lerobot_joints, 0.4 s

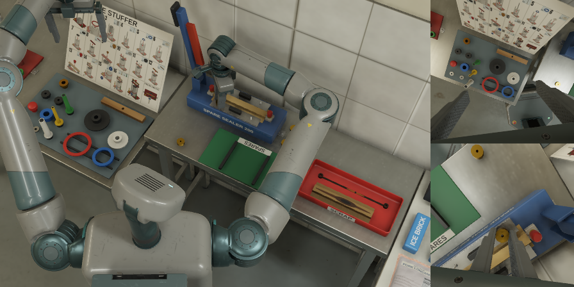R joints 99 34 -91 92 -83 91 132, 656 -176 903, 2 4 -100, 96 27 3, 24. L joints 135 20 -125 56 -47 101 -153, 681 231 1192, 0 0 -100, 0 -100 0, 128. Torso joints 571. Base. Camera -488 -181 2447, 53 1 -85, 0 -100 -2
{"right_j1.pos": 98.6, "right_j2.pos": 34.1, "right_j3.pos": -91.4, "right_j4.pos": 92.0, "right_j5.pos": -83.0, "right_j6.pos": 90.6, "right_j7.pos": 132.2, "right_grip.pos": 19, "left_j1.pos": 135.0, "left_j2.pos": 19.6, "left_j3.pos": -125.0, "left_j4.pos": 55.7, "left_j5.pos": -47.1, "left_j6.pos": 101.5, "left_j7.pos": -152.7, "left_grip.pos": 100, "t1.pos": 570.9, "forward.pos": 0.0, "left.pos": 0.0, "turn_left.pos": 0.0}

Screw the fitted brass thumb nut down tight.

{"right_j1.pos": 97.3, "right_j2.pos": 34.1, "right_j3.pos": -89.2, "right_j4.pos": 91.6, "right_j5.pos": -83.7, "right_j6.pos": 91.9, "right_j7.pos": 90.9, "right_grip.pos": 31, "left_j1.pos": 135.0, "left_j2.pos": 19.6, "left_j3.pos": -125.0, "left_j4.pos": 55.7, "left_j5.pos": -47.1, "left_j6.pos": 101.5, "left_j7.pos": -152.8, "left_grip.pos": 100, "t1.pos": 571.0, "forward.pos": -0.1, "left.pos": 0.0, "turn_left.pos": 0.0}
